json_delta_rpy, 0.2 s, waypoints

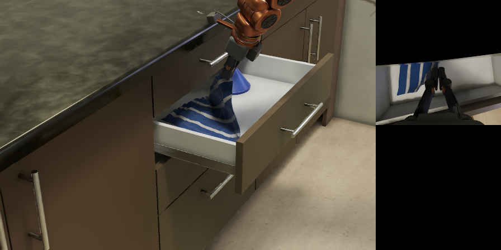R 253 663 153, 42 26 -87, 78 -59 20, 2. Camera -1191 815 779, 88 -3 -47, -4 -100 -2

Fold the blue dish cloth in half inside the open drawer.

{"arm": {"position": {"x": 2.3, "y": -3.6, "z": 6.7}, "rotation": {"roll": 0.4, "pitch": 1.0, "yaw": -1.0}, "grip": 0.00}}
